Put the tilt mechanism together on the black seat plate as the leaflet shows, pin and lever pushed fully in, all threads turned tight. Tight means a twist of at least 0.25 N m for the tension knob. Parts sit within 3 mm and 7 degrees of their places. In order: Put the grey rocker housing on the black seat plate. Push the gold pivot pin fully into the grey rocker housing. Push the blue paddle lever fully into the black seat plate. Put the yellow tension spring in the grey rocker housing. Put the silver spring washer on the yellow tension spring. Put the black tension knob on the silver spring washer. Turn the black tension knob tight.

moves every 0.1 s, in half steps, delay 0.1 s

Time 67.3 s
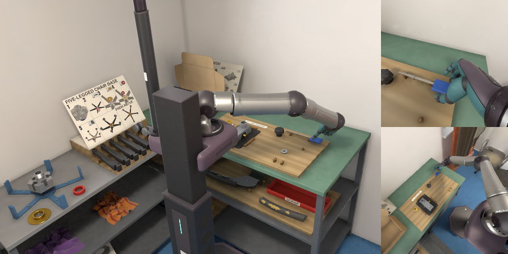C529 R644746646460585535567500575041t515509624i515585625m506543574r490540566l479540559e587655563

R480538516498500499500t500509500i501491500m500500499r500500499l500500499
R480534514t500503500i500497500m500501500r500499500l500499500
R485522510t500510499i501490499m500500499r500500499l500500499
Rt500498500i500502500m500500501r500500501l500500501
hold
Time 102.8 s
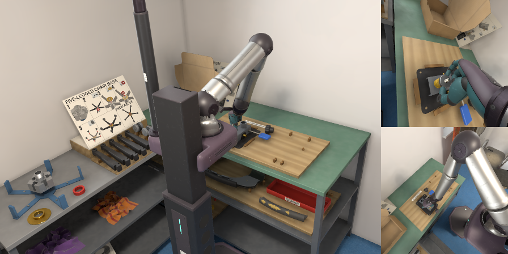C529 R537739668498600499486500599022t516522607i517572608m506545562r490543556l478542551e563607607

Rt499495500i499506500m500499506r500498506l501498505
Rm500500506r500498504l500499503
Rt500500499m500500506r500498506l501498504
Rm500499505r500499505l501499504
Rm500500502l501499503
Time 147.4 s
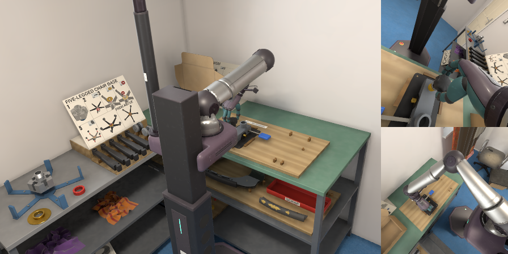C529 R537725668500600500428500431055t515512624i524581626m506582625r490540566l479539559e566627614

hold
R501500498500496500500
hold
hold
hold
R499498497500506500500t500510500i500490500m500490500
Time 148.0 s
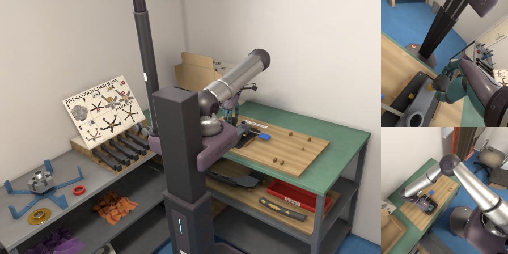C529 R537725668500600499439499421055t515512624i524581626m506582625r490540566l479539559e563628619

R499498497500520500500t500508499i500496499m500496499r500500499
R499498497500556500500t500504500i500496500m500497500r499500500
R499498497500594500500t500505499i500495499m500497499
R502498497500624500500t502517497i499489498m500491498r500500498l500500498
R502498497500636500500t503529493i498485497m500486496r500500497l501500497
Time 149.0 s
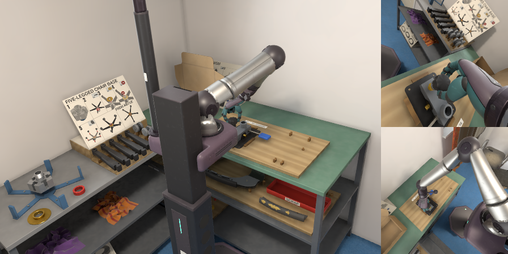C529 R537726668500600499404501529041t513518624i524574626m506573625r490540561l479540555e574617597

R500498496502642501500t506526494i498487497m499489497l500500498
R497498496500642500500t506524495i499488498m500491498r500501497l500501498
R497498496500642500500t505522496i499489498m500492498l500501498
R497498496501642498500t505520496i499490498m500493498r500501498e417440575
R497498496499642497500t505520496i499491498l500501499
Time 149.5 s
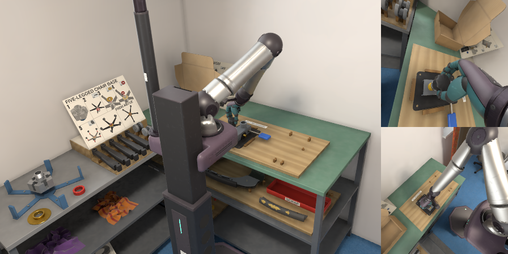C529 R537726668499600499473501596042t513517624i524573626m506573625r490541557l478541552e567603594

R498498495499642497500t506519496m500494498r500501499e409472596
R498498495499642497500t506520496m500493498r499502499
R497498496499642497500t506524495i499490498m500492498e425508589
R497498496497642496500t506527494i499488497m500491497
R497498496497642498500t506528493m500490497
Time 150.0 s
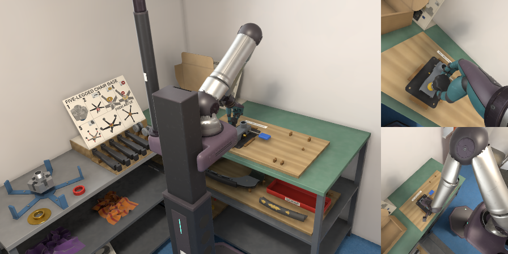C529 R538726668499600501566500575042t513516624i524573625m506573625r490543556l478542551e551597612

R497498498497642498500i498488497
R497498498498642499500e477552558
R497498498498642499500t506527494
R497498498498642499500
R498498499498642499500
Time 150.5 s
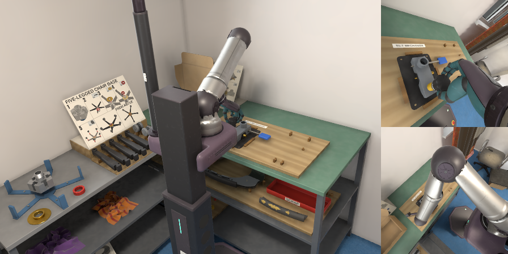C529 R537726668500600500599500486041t513517624i523574625m506573625r489543556l478542551e543605625

R498498499498642499500t506525494m500491497
R498498499500642500500
R500498500500642500500
R500498500500642500500
R500498500500642500500
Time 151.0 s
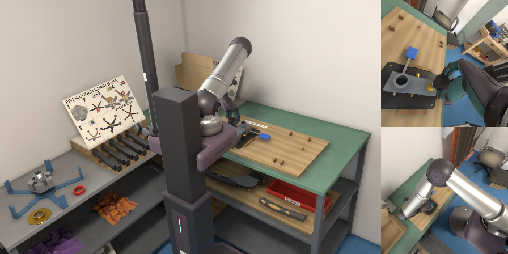C529 R537726668500600500542500409041t514517624i523574625m505573625r489543556l478542551e546617629

R503498499500634500500e559536469
R503498499499598502500
Rt504526494i499486497m500490497
hold
R502498497500506500500
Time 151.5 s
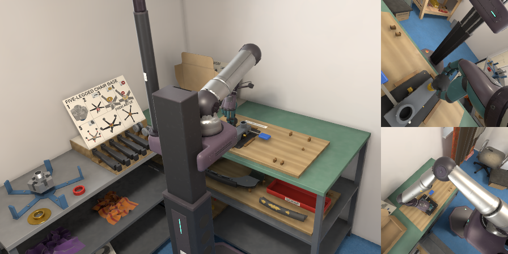C529 R537726668500600500464500407041t515518624i523574625m505573625r489543556l478542551e555623625

hold
hold
R502498497500494500500t502513498i499493499m500495499
R502498497500480500500t501500500i500500501m500499500
R502498497500444500500t500498500i500502500m500502500
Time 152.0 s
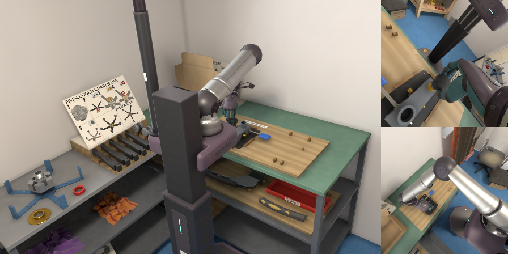C529 R537726668500600500463500407042t515517624i524575625m505573625r489543556l478542551e555623625

R502498497500406500500t500496500i500504500m500504500
R501498498500376500500t500495500i500506499m500507500r500499502l500499501
R501498498500364500500m501507500r501496504l501498505
R499498497500360500500t500499500m501504500r500499505l500499503
R501496498500360500500m501501500r500499503l501498503
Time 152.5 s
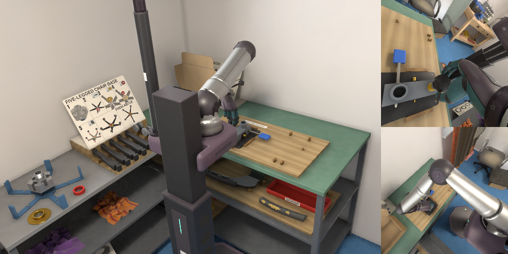C529 R537726668499600500532500405056t515511624i524581625m506581625r490540559l478540554e549620629

R499496497500360500500r500501504l501498503
R499498497501360498500
R499498497501358498500r500501503
R499498497502358501500r500500502l500500502
R499498497502360501500
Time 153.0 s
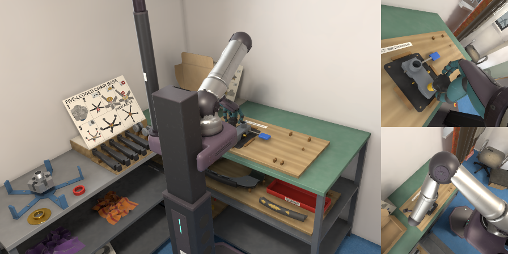C529 R537726668500600500597500476055t515512624i524582625m506582625r490541564l479538558e545609626

R499498497500360500500r500499501
R497498496500360500500r500499501l500501501e531456437
R497498496500360500500
R498498495501360503500
R498498495501360503500e571490411
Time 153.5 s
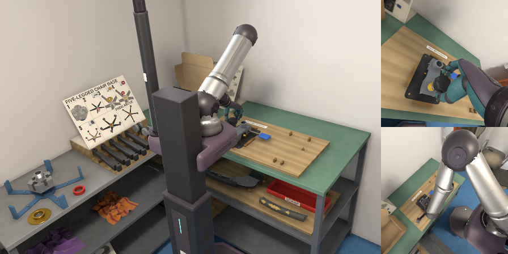C529 R537726669500600499573500568055t515512624i524582625m506582625r490540566l478539560e548599615

R498498495501360503500
R499498493501360503500
R501498494502360501500
R504498493502360501500
R507500495502360501500
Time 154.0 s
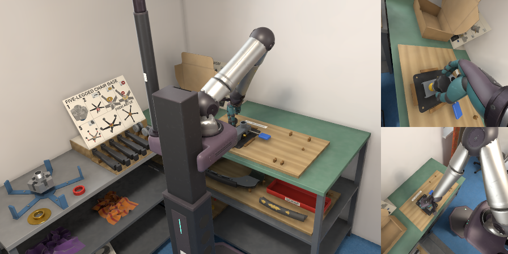C529 R536726668500600499483501598055t515512624i524582625m506582625r490540566l478539560e562599599

R507500495501360503500e565588470
R506498497501360503500e545586502
R505498498501362503500
R503498499501362503500
R503498499499362502500
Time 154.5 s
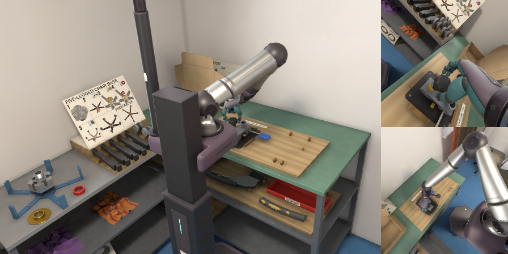C529 R537726668501600500408501539055t515512624i524582625m506582625r490540566l478539560e574615593

R500498500499360502500
R500498500497360501500
R498498499497360501500
R500498500497368501500
R500498500497404501500
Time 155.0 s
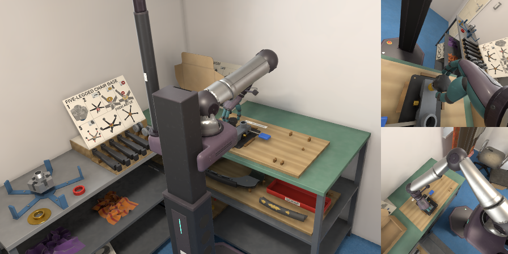C529 R537726668500600501417500444055t515512624i524582625m506582625r490540566l478539560e569626610

hold
hold
hold
hold
hold
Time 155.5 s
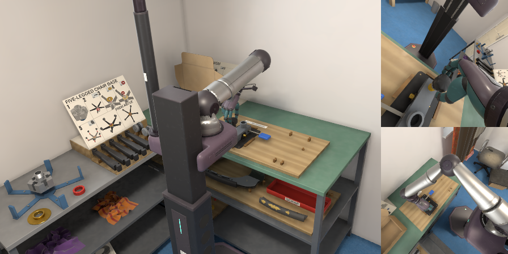C529 R537726668500600499439499421055t515512624i524582625m506582625r490540566l478539560e563628618

R499498497500506500500t500511500i500489500m500490500
R499498497500518500500t501508499i500496500m500496499l501500499
R499498497500556500500t500503500i500497500m500497500l501500500
R499498497501594498500t501506499i499497500m500497499
R502498497500624500500t502518497i499490499m500491498r500500498l500500498
R502498497500636500500t503530493i499486497m499486496r500500497
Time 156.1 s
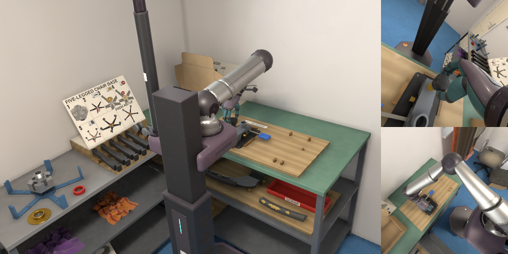C529 R537726668500600499422500438045t514516624i524576625m506576625r490540566l479539559e566627615

R502496497502640501500t504531492i499485497m499487496r500500497l501500497
R500496496502640501500t505532491i498484497m500485496r500500497l501501497
R500496496502640501500t506532491r500500497
R499498497500640500500r500500497l500500498
R499498497500642500500t506530492i498485497m499486496r500500497l500500498
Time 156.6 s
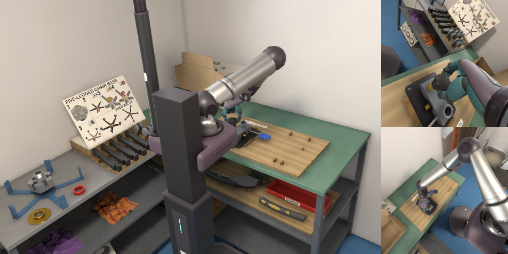C529 R537726668500600500404501528041t513518624i524574625m507574625r490540561l479540555e574618597

R497498496500642500500t505528493i499487497m499488496l500500498
R497498496502642501500t505526494i499488498m499490497r500501498l500501498
R497498496502640501500t505524495i499489498m500491498r500501498l500501498
R497498496501640498500t505522495i499490498m500492498e418438573
R497498496499640497500t505521496i499491498r499501499l500501499
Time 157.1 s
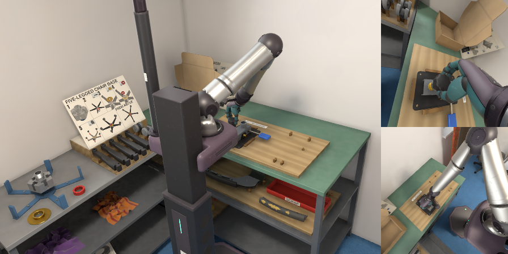C529 R537726668499600499471501596041t513517624i524574625m506573625r490541557l479541552e568603594

R499498497499640497500
R499498497499640497500t506522496r500502499e407484597
R499498497499640497500t506524495
R497498496497640496500e431518583
R497498496497640496500t506526494i499490498m500491497
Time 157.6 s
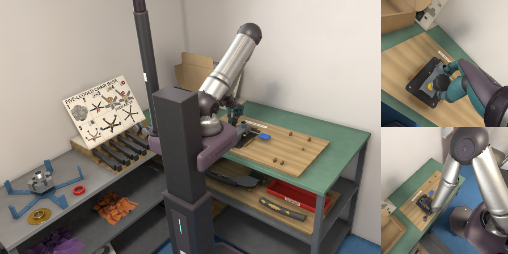C529 R538726668499600500563501577042t513517624i524574625m506573625r490543556l478542551e550597612

R497498498497640498500
R497498498498640499500t506527494
R497498498498640499500i498489498
R497498498498642499500
R498498499498642499500
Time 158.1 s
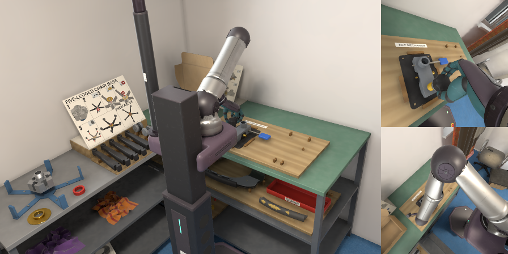C529 R537726668499600500600501490041t513517624i524574625m506573625r490543556l478542551e542604625

R498498499498640499500
R498498499498640499500
R498498499500640500500
R500498500500638500500
R501498498500620500500
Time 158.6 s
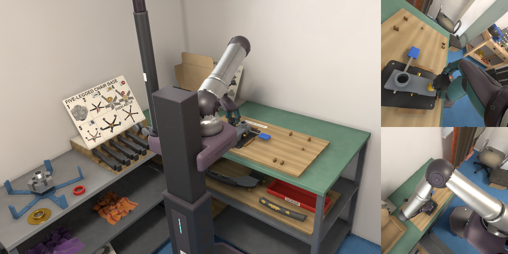C529 R537726668500600500547500412041t512518624i523574625m506574625r490543556l478542551e544616630

R501498498499596502500t509525494m500489497
R499498497499560502500
R499498497499532502500t513524495
hold
Rt515523495i498489498
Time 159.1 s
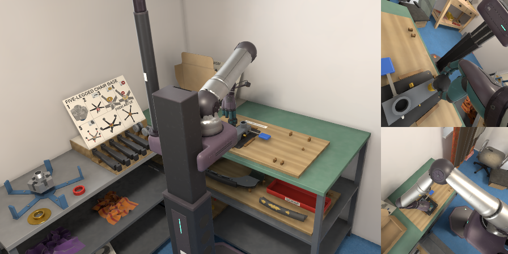C529 R537726668500600499488499401041t508518624i524574625m507575625r490543556l478542551e550621628

hold
hold
Rt516522495m498489497
Rt517522495
hold
hold
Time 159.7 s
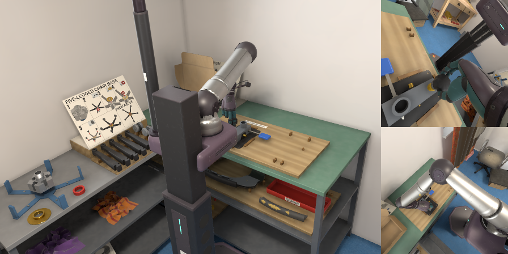C529 R537726668499600499487499401041t510518624i525574625m506575625r490543556l478542551e550621628

Rt508511499i498495499m500495499
Rt499500500i499500500m501500500
Rt499498500i500502500m501503500
Rt500496500i500504500m500504500
Rt503492500i500509500m500509500r500499502l500499501
R499498497t506492500i499507500m500507500r500497503l500499504
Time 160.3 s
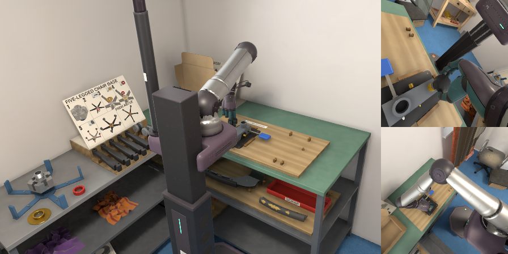C529 R537726668500600499486499401047t508515624i525577626m506577625r490543556l478542551e550621628

Rt505496500m500504500r500498506l500499503
Rt503500500r500499504l501499505
Rl500500503
Rt501501500r500500502l500500503
hold
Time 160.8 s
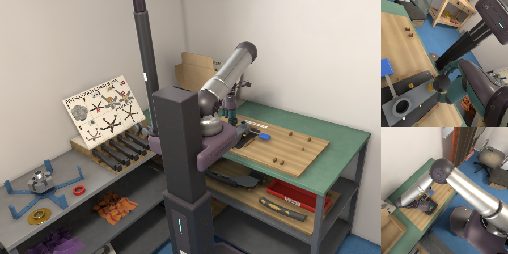C529 R537726668500600499486499401060t514509624i524584626m506584625r490540562l478540557e550621628

Rr500500502
Rr500500502l501500501
R499496497r500500502
Rr500500502l500499501
Rl500499501
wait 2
R502468497t500497500i500504500m500504500
